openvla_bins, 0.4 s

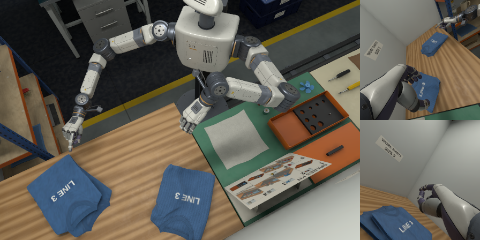R -509 122 1267, -5 96 26, -23 25 -94, 0, tips 33 78 94, 29 110 122, 5 40 64, -10 38 59, -22 37 55. L 48 3 1082, 4 43 90, 80 -55 23, 60, tips 15 -9 124, 21 -84 126, 4 -84 125, -12 -84 122, -27 -87 110. Base. Camera 2201, -4 -42 -91

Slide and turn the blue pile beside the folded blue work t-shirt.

106 138 186 172 170 173 0 128 128 128 128 128 128 128 128 128 128 128 128 128 128 128 128 128 128 128 128 128 159 128 128 128 128 128 128 128 128 128 128 128 128 128 128 128 128 128 128
